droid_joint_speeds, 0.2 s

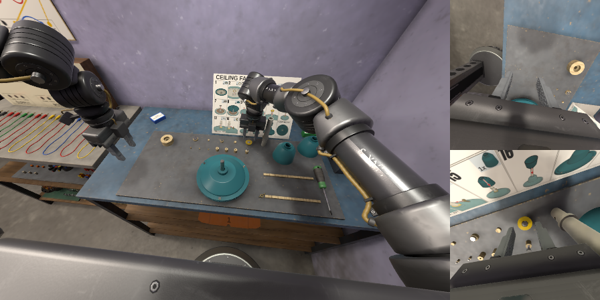R joints 95 -12 -133 38 -64 37 -28, 663 -63 59, 0 0 -100, -9 -100 0, 42. L joints 133 53 -126 128 -75 19 66, 411 364 209, 0 0 -100, 100 -7 0, 50. Torso joints 696. Base. Head 6 50. Camera 127 8 587, 64 6 -77, 10 -100 0

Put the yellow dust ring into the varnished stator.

[-0.14, -0.03, -0.05, -0.09, 0.09, -0.03, 0.02, 0.61, 0.00, 0.00, 0.00, 0.00, 0.00, 0.00, 0.00, 0.55, 0.001, 0.000, 0.000, 0.00, 0.00, 0.00]
